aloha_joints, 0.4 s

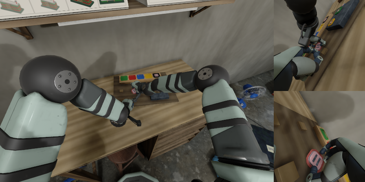R joints 107 15 37 84 9 21 -47, 649 -71 15, 28 4 -96, 87 42 27, 21, tips 13 16 90, 14 63 91, 5 36 62, -8 34 55. L joints 128 -15 34 116 30 39 13, 494 -20 36, 27 -6 -96, -92 30 -27, 0, tips 27 -65 79, 23 -91 102, 5 -34 54, -8 -32 49. Torso joints 680. Base. Head -8 48. Camera 132 -12 591, 66 -9 -74, -14 -99 0
[2.242, -0.261, 0.589, 2.017, 0.530, 0.676, 0.232, 0.00, 0.027, -0.065, 0.079, 0.023, -0.091, 0.102, 0.005, -0.034, 0.054, -0.008, -0.032, 0.049, 1.874, 0.267, 0.648, 1.474, 0.159, 0.363, -0.817, 0.26, 0.013, 0.016, 0.090, 0.014, 0.063, 0.091, 0.005, 0.036, 0.062, -0.008, 0.034, 0.055, 0.680, 0.000, 0.000, 0.000, -0.139, 0.837]

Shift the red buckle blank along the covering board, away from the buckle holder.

[2.245, -0.262, 0.591, 2.010, 0.527, 0.669, 0.226, 0.00, 0.027, -0.065, 0.080, 0.025, -0.093, 0.102, 0.005, -0.034, 0.055, -0.008, -0.032, 0.049, 1.863, 0.250, 0.649, 1.466, 0.178, 0.389, -0.806, 0.15, 0.014, 0.018, 0.090, 0.014, 0.058, 0.092, 0.005, 0.037, 0.062, -0.008, 0.033, 0.056, 0.680, 0.000, 0.000, 0.000, -0.139, 0.837]
